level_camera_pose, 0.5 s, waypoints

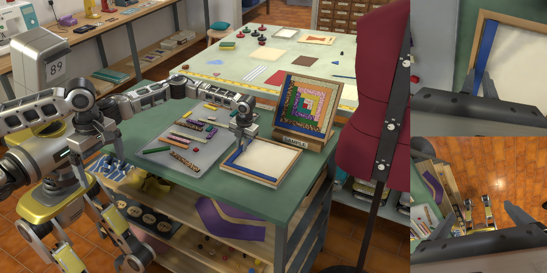R -300 558 709, 0 100 0, -57 0 -82, 110. L 80 890 1222, -9 99 8, 82 12 -56, 18. Base. Camera 927, -4 56 83, 100 8 0
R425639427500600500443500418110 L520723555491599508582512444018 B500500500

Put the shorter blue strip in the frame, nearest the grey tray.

R425640427 L520723556490599507582513444029
